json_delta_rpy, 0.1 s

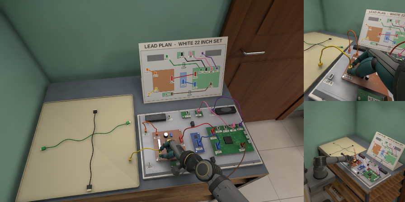R 402 -35 907, 10 61 -78, 100 -7 7, 2, tips 14 30 105, 14 50 106, 5 38 52. Base. Camera 159 35 1601, 58 -7 -81, -13 -99 0

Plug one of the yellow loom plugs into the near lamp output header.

{"arm": {"rotation": {"roll": 0.1, "pitch": -0.2, "yaw": 0.2}, "grip": 0.00}}
